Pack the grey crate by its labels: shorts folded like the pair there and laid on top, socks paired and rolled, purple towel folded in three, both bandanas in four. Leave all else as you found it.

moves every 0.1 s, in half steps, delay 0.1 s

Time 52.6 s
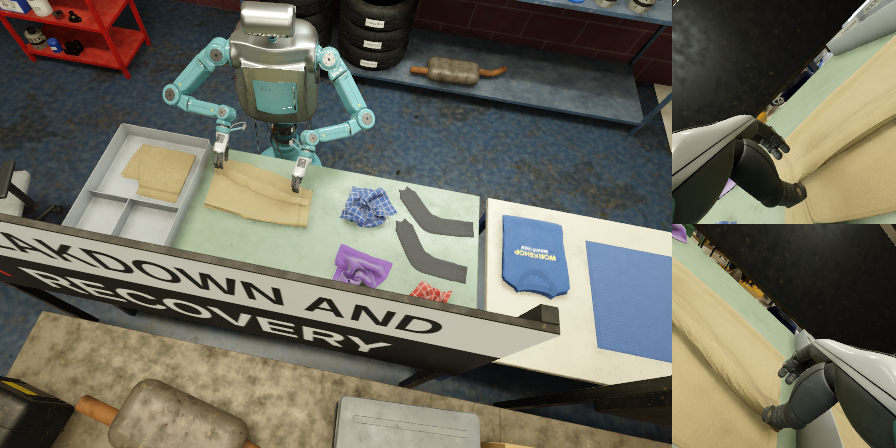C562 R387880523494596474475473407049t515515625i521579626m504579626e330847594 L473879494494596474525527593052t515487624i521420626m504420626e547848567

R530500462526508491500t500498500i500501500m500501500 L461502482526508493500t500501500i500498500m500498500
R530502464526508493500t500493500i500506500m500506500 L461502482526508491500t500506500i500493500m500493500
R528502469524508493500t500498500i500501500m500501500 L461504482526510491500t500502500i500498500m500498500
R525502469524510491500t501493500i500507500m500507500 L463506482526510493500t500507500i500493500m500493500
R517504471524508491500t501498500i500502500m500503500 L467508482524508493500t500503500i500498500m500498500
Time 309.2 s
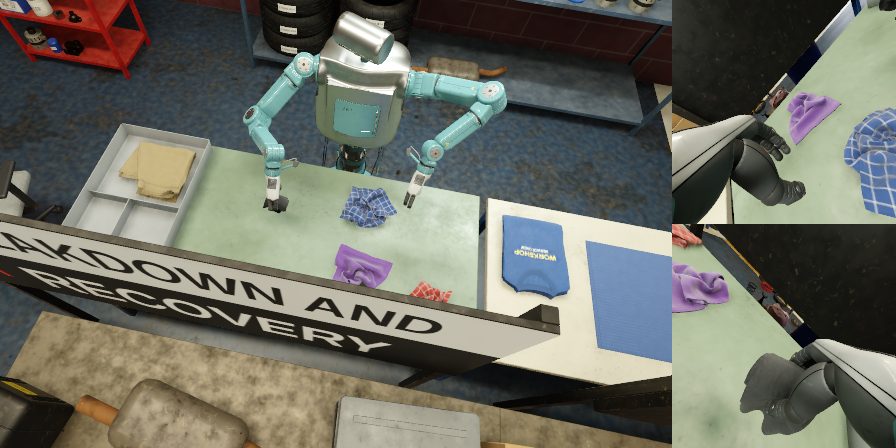C562 R451852456499600501486501401028t515525625i521569625m504569625e427827543 L587841459500600500537500593043t515482624i521424625m504424626e651759517

B508435500
B508434500
B507432499
B507430499
B508428499
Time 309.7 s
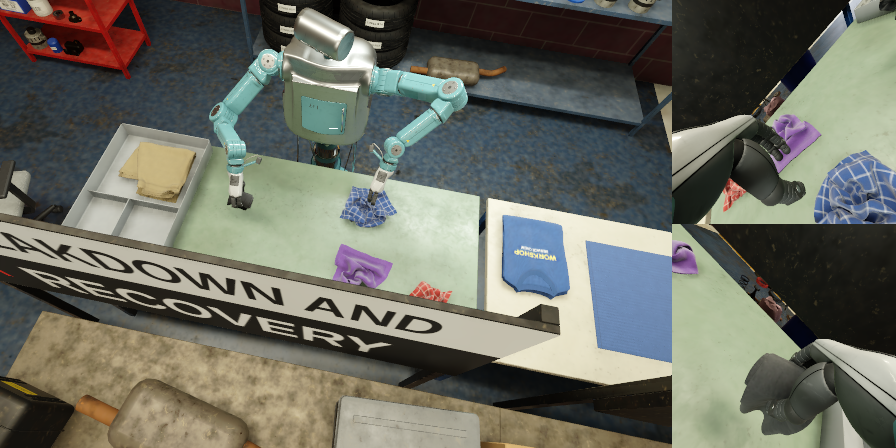C562 R414852459499600501486501401028t515525625i521569625m504569625e390827546 L551841461500600500537500593043t515482624i521424625m504424626e614759519

B508428500
B508428500
B508428499
B508427499
B508428499
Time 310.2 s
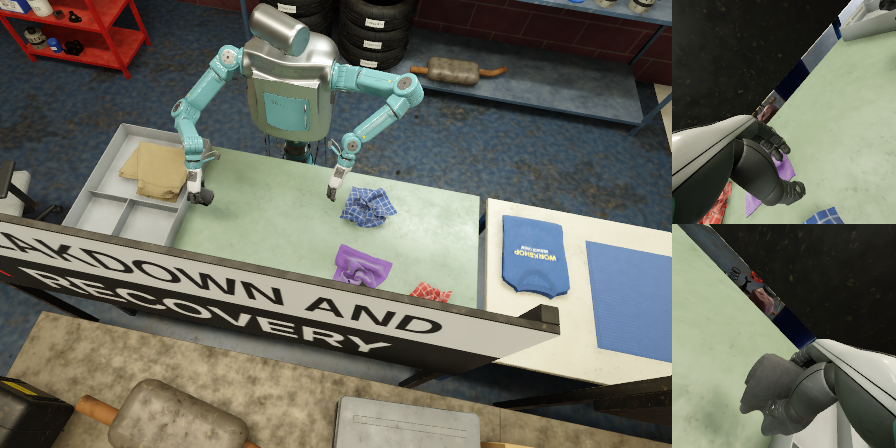C562 R373852462499600501486501401028t515525625i521569625m504569625e350827550 L510841464500600500538500593043t515482624i521424625m504424626e573759522

B508429499
B508430500
B508431500
B507433499
B507436499
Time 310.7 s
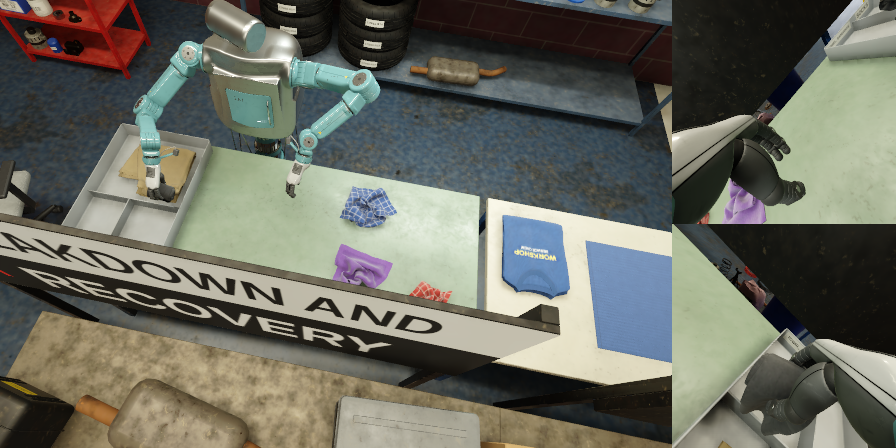C562 R333852466500600501486501401028t515525625i521569625m504569625e310827553 L470841468500600500538500593043t515482624i521424625m504424626e534759525

B507438500
B507441500
B506444499
B506447499
B505450500
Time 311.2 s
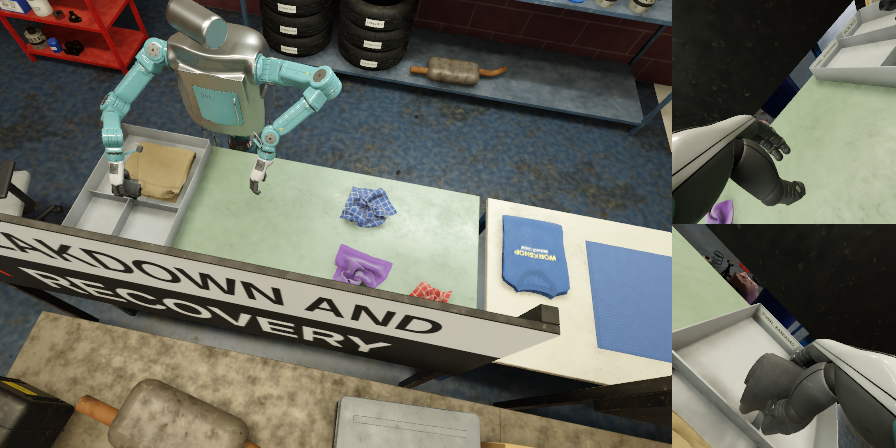C562 R299852469500600501486501401028t515525625i521569625m504569625e276827557 L435841470500600500538500592043t515482624i521424625m504424626e499759528

B505454500
B505458500
B504462499
B504466499
B503471500
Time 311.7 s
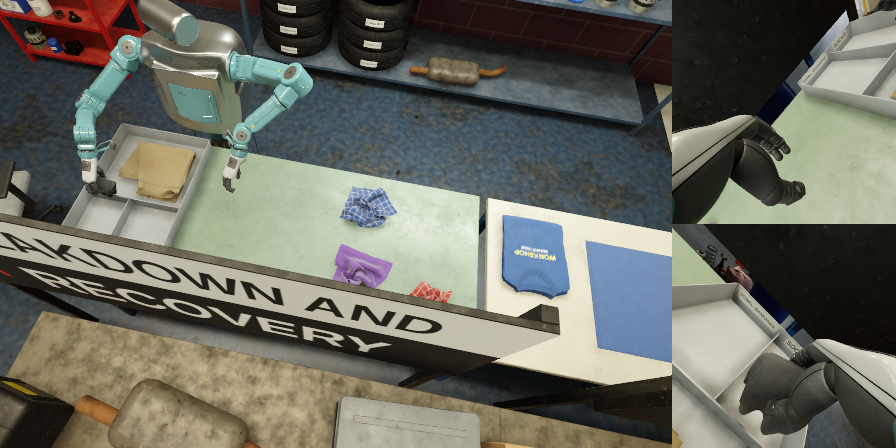C562 R273852471500600501486501401028t515525625i521569625m504569625e251827559 L410841472500600500538500592043t515482624i521424625m504424626e474759530

B503476500
B502480500
B502485500
B501490500
B500495500
